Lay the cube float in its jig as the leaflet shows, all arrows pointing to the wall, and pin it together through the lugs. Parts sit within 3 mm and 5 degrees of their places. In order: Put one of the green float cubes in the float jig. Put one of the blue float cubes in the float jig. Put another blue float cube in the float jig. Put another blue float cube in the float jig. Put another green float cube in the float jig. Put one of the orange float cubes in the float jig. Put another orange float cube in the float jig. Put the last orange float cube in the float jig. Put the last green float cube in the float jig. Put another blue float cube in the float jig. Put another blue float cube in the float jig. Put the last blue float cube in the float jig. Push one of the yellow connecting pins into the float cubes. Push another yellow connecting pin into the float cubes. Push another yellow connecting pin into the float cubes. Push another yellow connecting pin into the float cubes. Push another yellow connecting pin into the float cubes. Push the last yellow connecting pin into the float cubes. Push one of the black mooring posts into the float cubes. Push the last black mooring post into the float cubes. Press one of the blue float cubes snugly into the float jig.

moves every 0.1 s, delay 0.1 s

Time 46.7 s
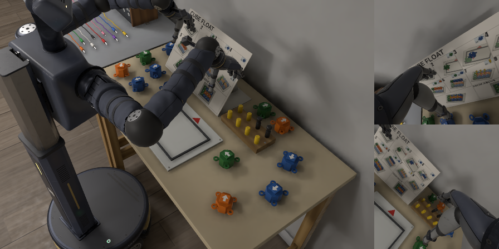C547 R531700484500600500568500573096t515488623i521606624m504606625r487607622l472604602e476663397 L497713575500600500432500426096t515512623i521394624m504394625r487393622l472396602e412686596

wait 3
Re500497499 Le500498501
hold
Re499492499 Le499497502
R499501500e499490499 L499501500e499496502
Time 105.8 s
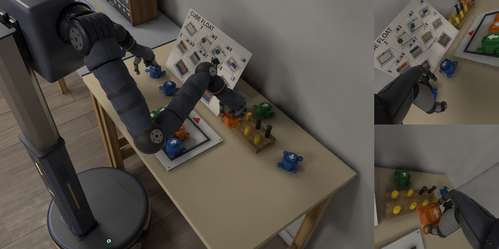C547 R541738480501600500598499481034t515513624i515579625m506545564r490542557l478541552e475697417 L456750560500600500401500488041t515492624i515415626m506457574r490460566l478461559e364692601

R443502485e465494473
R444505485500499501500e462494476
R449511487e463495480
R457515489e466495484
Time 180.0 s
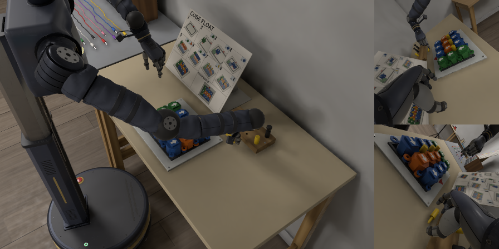C547 R543763476515598515428500570042t515508625i515587626m506543574r490541565l478540559e486695429 L465741549500600500426500568041t515492625i515415625m506457574r490460566l479461560e401668625

R501499506500518500500
R502500506500518500500
R502501505500516500500
R501502505501513500500
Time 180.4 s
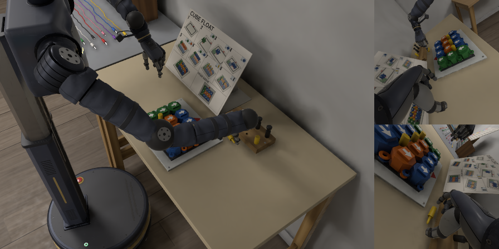C547 R544763479518598510451500587048t515503624i515590625m506543574r490540566l479540559e482700422 L465741549500600500426500568041t515492625i515415625m506457574r490460566l479461560e401668625

R500507503501508500500
R500513501500503500500
R500514500
R500511499
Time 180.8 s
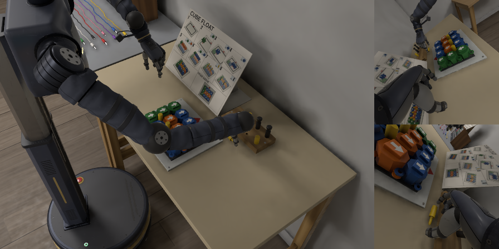C547 R544767480519598508460500592048t515503624i515590625m506543574r490540566l479540559e480702421 L465741548500600500426500568041t515492625i515415625m506457574r490460566l479461560e401668625

R501507498
R502503496
R503500494
R502500491
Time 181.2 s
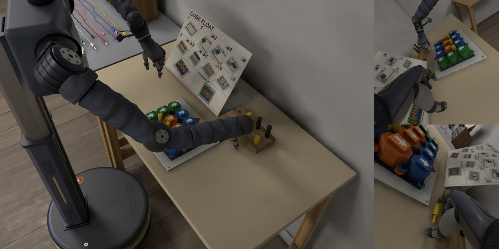C547 R545769478519598508460500592048t515503624i515590625m506543574r490540566l479540559e480703423 L465741549500600500426500568041t515492625i515415625m506457574r490460566l479461560e401668625

R502500489
R501500488
R501500488
R501500487
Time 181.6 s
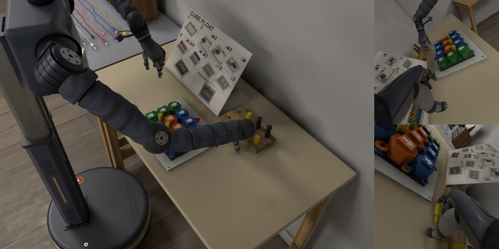C547 R546769474519598508460500592048t515503624i515590625m506543574r490540566l479540559e480702421 L465741549500600500426500568041t515492625i515415625m506457574r490460566l479461560e401668625

R500500486
R500500486
R499499488
R499499489
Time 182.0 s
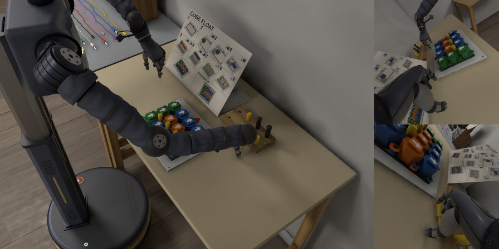C547 R546769468519598508460500592048t515503624i515590625m506543574r490540566l479540559e479702418 L465741548500600500426500568041t515492625i515415625m506457574r490460566l479461560e401668625

R499500491
R499500494
R499500496
R500500497
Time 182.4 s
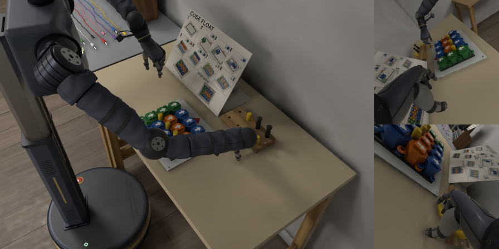C547 R546769465519598508460500592048t515503624i515590625m506543574r490540566l479540559e478702416 L465741548500600500426500568041t515492625i515415625m506457574r490460566l479461560e401668625

R500499499
R499497502
R498492502
R498486501
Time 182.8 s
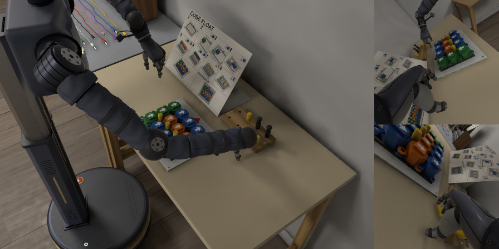C547 R545768464519598508460500592048t515503624i515590625m506543574r490540566l479540559e478702415 L465741548500600500426500568041t515492625i515415625m506457574r490460566l479461560e401668625

R500482500e500494489
R501483499e502493491
R501489499
R500496500
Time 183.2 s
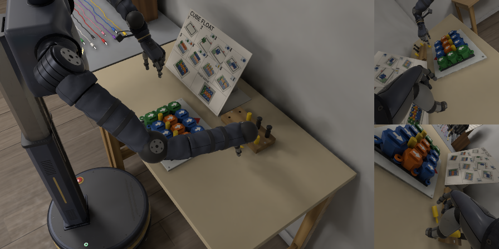C547 R545761464519598508460500592048t515503624i515590625m506543574r490540566l479540559e478700411 L465741548500600500426500568041t515492625i515415625m506457574r490460566l479461560e401668625

hold
hold
hold
R499500502500504498500t500506500i500494500
R499499503501507497500t500512500i500488500
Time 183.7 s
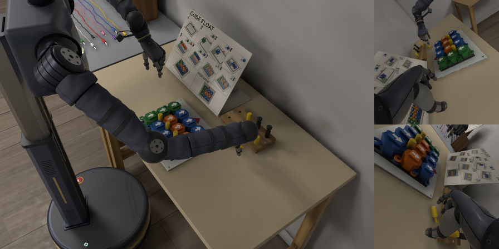C547 R545761464519598508460500592048t515503624i515590625m506543574r490540566l479540559e478700411 L465741549500600500426500568041t515492625i515415625m506457574r490460566l479461560e401668625

R499499504502511496500t500512500i500488500
R499498506502514494500t500511500i500488500
R498498507502516493500t500509500i500488500
R498499507501517492500t500509500i500495500
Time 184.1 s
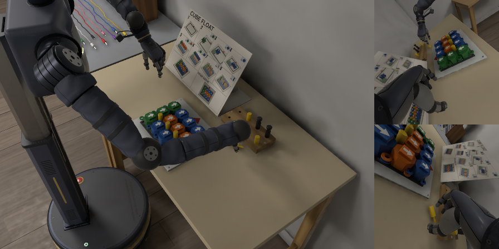C547 R545760466526596506475500597030t515516624i515577625m506543574r490540566l479540559e473702405 L465741548500600500426500568041t515492625i515415625m506457574r490460566l479461560e401668625

R498500507501517492500t500507500i500495500
R498500508501516493500t500501499i500495499
R499500508500516493500t500501500i500497500
R499501508499517492500t500502500i500497500
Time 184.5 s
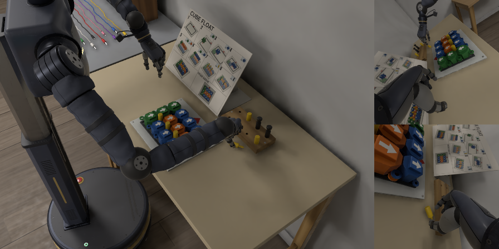C547 R545760469538593499501500600017t515524624i515569625m506543574r490540566l479540559e466705400 L465741548500600500426500568041t515492625i515415625m506457574r490460566l479461560e401668625

R498502508499516493500t500505499i500497499m500500498r500500498l500500498
R498502508499515493500t500501500i500499500m500500501r499500500l500499500
R499502507499514494500i500501500m500500501
R500502506499512495500t500499501r500500501
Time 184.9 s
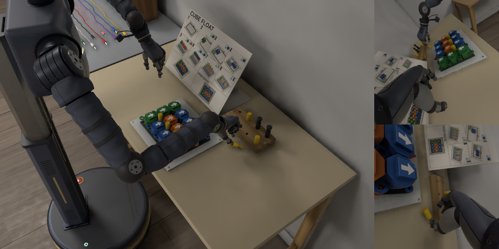C547 R545760471545589489522500598013t515527624i516566625m506543573r490540565l479540559e461710401 L465741548500600500426500568041t515492625i515415625m506457574r490460566l479461560e401668625

R500501504498509496500
R500500502499506497500
hold
R500500500
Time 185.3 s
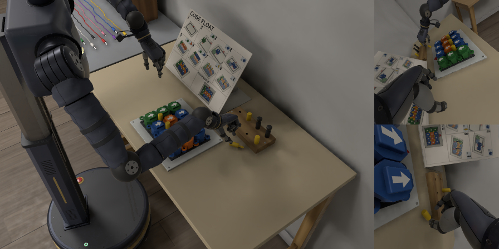C547 R545761474548585480538500593015t515526625i516568625m506543574r490540566l479539559e457716405 L465741549500600500426500568041t515492625i515415625m506457574r490460566l479461560e401668625

hold
hold
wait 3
R500504500499501500500
R500509501
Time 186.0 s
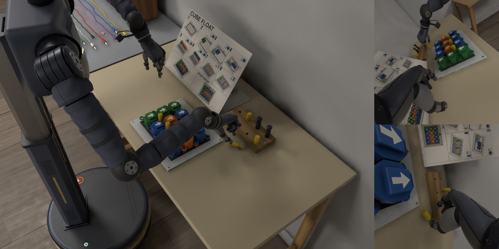C547 R545761474549585480539499592015t515526625i516568625m506543574r490540566l479539559e457716405 L465741549500600500426500568041t515492625i515415625m506457574r490460566l479461560e401668625

R499513501
R499514501
R499513500
R500510500t500502500
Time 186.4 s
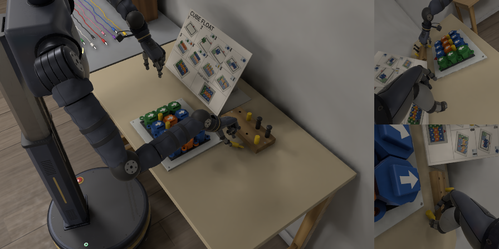C547 R545765474549585479540500592015t515526625i516568625m506543574r490540566l479539559e456717407 L465741549500600500426500568041t515492625i515415625m506457574r490460566l479461560e401668625

R500507500t500506499i500496499m500500499r500501499l500501499
R500505500t500501500i499499500m500501500r500501500l500501500
hold
Rr500500501l500500501
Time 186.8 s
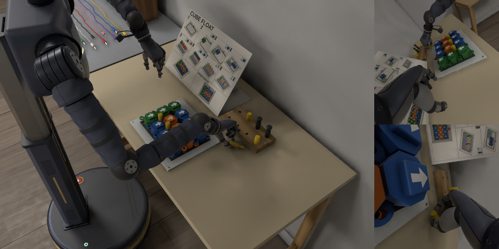C547 R545769474549585479540500592011t515529624i516566625m506543574r490540565l479539559e456718408 L465741548500600500426500568041t515492625i515415625m506457574r490460566l479461560e401668625

Rt500504500i500497500
Ri500495500
hold
hold
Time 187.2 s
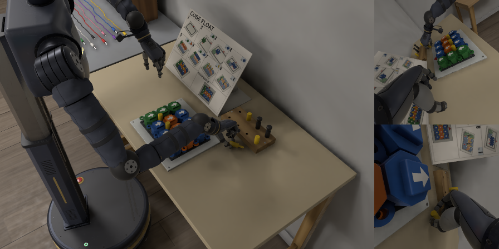C547 R545769474549585479540500592009t515531624i515565625m506544574r490540566l478539560e455718408 L465741548500600500426500568041t515492625i515415625m506457574r490460566l479461560e401668625

Rt500506498i501494498m500500498r500500498l501500499
Rt501510497i502491497m500500497r500500497l501500497
Rm500500497
Ri501492498m500500497r500500497l501500497
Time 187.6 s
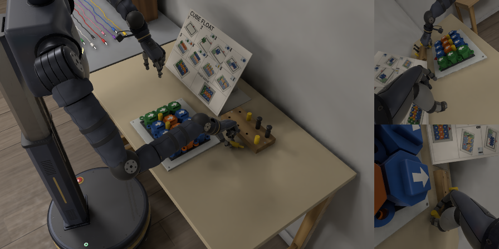C547 R545769474549585479540500592006t515533624i516562625m506544573r490540565l479539559e455718408 L465741549500600500426500568041t515492625i515415625m506457574r490460566l479461560e401668625

Rm500500497r500500497l500500498
Rm500500497l500500498
Rm500500497r500500497l500500498
R500499500
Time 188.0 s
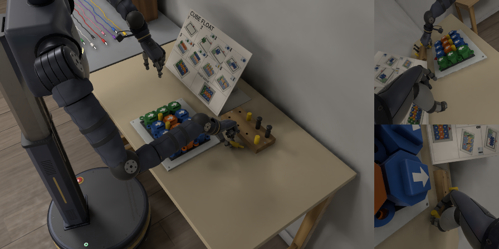C547 R545769474549585479540500592005t515533624i515562625m506544569r491540561l479539555e455718408 L465741549500600500426500568041t515492625i515415625m506457574r490460566l479461560e401668625

R500494500m500500497r499500497l500501498
R500486500
R500472500
R500459500m500500497r500501498l500501498
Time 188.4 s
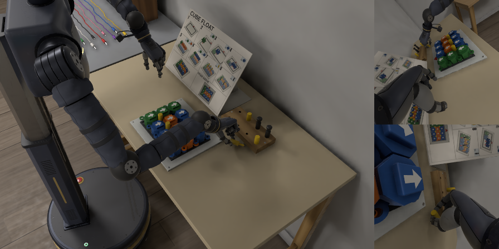C547 R545765474549585479540500592005t515533624i515562625m506544566r490540558l479540553e456717407 L465741549500600500426500568041t515492625i515415625m506457574r490460566l479461560e401668625

R500453500
R500453500
R499455500m500501499r500502499l500501499
R499459500501500501500
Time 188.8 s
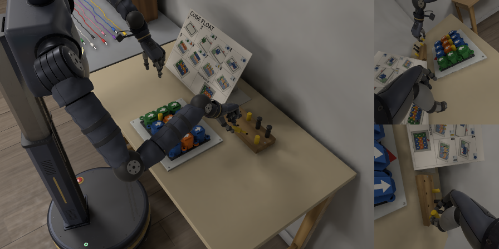C547 R545745474549585479540500592005t515533624i515562625m507544563r490541556l478541551e460713403 L465741548500600500426500568041t515492625i515415625m506457574r490460566l479461560e401668625

R496473501502502505500
R491487501504504511500
R483495503510508519500
R476498503515511527500
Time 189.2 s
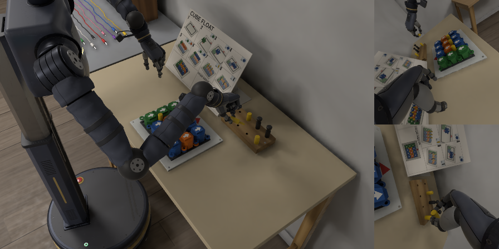C547 R541735474538591482544500590006t515533624i515562625m507545562r490543556l478542551e464710403 L465741549500600500426500568041t515492625i515415625m506457574r490460566l479461560e401668625

R471499503519512532500
R469499503521513533500
R468501503523514532500
R468502502525514531500
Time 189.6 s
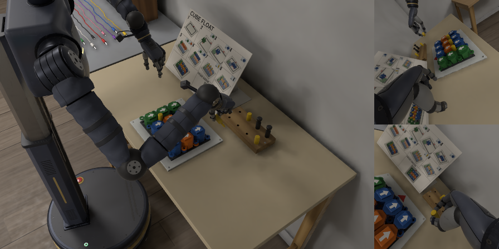C547 R526735477491599508560499580006t515533624i515562625m507545562r490543556l478542551e462711404 L465741549500600500426500568041t515492625i515415625m506457574r490460566l479461560e401668625

R467502501526513529500e468519499
R467503501527513527500
R469504502527512524500
R472504501524511521500
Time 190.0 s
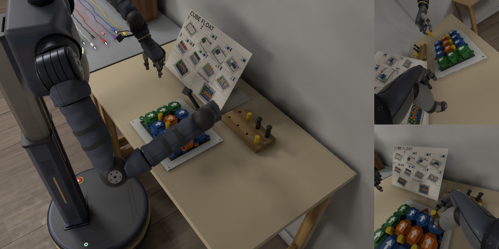C547 R513735479460580545574499567006t515533624i515562625m507545562r490543556l478542551e448719403 L465741548500600500426500568041t515492625i515415625m506457574r490460566l479461560e401668625

R481504501516507514500
R490506501509504507500
R496512501
R499518500
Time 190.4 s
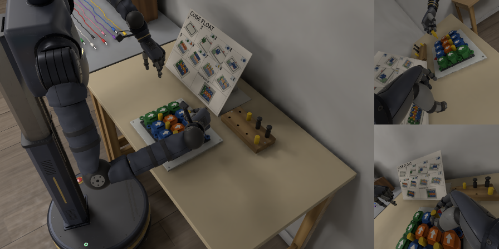C547 R503736480452555568582500558006t515533624i515562625m507545562r490543556l478542551e435725404 L465741548500600500426500568041t515492625i515415625m506457574r490460566l479461560e401668625

R500516500
R500511500
hold
R500501500500500500500
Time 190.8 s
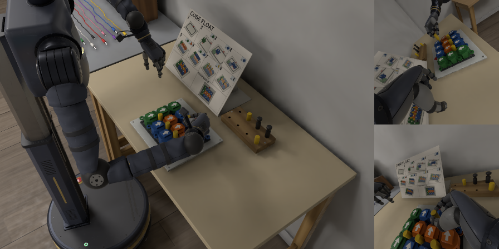C547 R503742480452554569582500558006t515533624i515562625m507545562r490543556l478542551e433726405 L465741548500600500426500568041t515492625i515415625m506457574r490460566l479461560e401668625

hold
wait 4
R500506500501500501500
R499512500502500502500
R499515500
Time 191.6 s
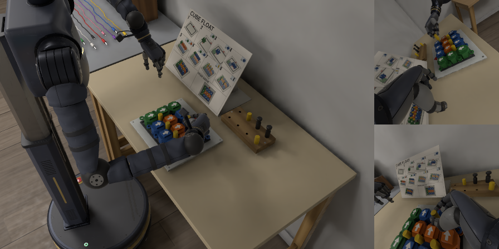C547 R503743480451554569582500558006t515533624i515562625m507545562r490543556l478542551e433726406 L465741548500600500426500568041t515492625i515415625m506457574r490460566l479461560e401668625

R500515500
R500513500
R500510500
R499511500
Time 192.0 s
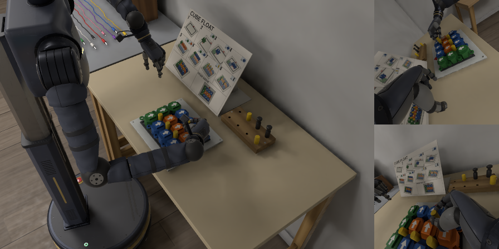C547 R503750480451552570582500558006t515533624i515562625m507545562r490543556l478542551e432727407 L465741548500600500426500568041t515492625i515415625m506457574r490460566l479461560e401668625

R499512500
R500511500
R501507500
R500504500
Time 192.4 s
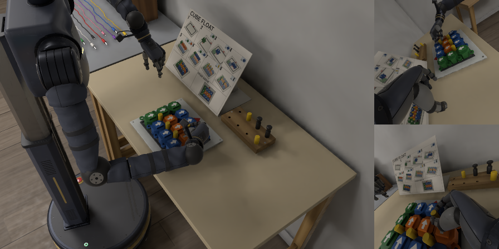C547 R503754480451552570582500558006t515533624i515562625m507545562r490543556l478542551e432727409 L465741549500600500426500568041t515492625i515415625m506457574r490460566l479461560e401668625

hold
hold
R500500500t501506498i501494498
Rt500502500i500498500
R500499500t500499500i500501500
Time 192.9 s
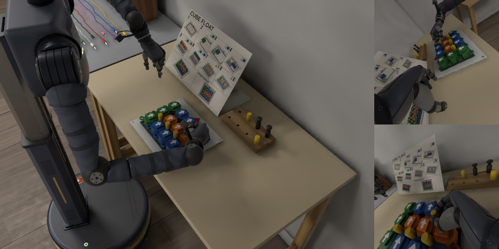C547 R503755480451552570582500557006t516533624i516562625m507545562r490543556l478542551e432727409 L465741549500600500426500568041t515492625i515415625m506457574r490460566l479461560e401668625

R500498500t500498500i500502500
R499494500t500497500i500503500
R499489500t500496500i500504500
R500482500500500499500t500495500i500504500m500498504r500500503l501498503
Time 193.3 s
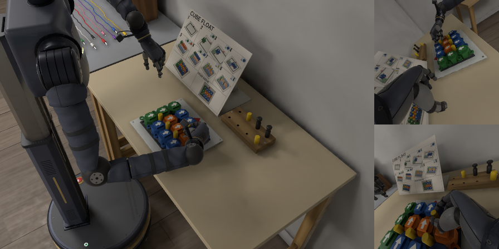C547 R503754480451552570582500558009t516531624i516564625m507545563r490543556l478542551e432727408 L465741548500600500426500568041t515492625i515415625m506457574r490460566l479461560e401668625

R502477501499500498500m500499506r500499504l500499503
R507482503493502495500t499489500i499510500r500498507l501498506
R513490506486504491500t499482500i499517500m500500506r500499504l500499504
R520495510477505486500m500500506r500500504e517495500
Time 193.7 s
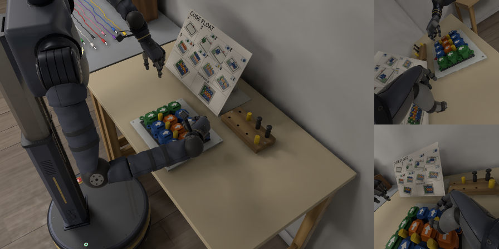C547 R504746481454557568583500556017t516525624i515570625m507544568r490541560l478541554e433726406 L465741548500600500426500568041t515492625i515415625m506457574r490460566l479461560e401668625

R526496513471506482500i500509500r500500502l500500502e524496506
R529496515467508481500r500500502e529496514
R529497515466508481500r500500502l500500502e532497523
R527497514469507483500r500500502
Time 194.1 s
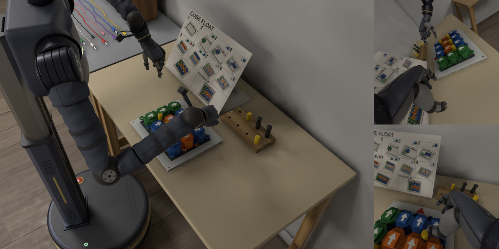C547 R516746485477589540587501549041t515509624i515585625m507544573r490541564l478540558e443724408 L465741548500600500426500568041t515492625i515415625m506457574r490460566l479461560e401668625

R523499512473507486500l501500501
R516499508481505491500r500499501
R508499504490502495500l501499501
R503500501496501498500
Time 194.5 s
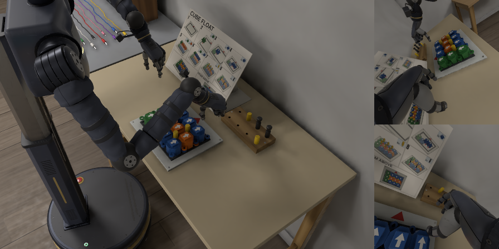C547 R527745489498600504592500540041t515508624i515585626m507544574r490541566l479540559e454723420 L465741549500600500426500568041t515492625i515415625m506457574r490460566l479461560e401668625

hold
hold
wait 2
Rt500498501i501504501m499499505
Rt500492501i504510501m499501521
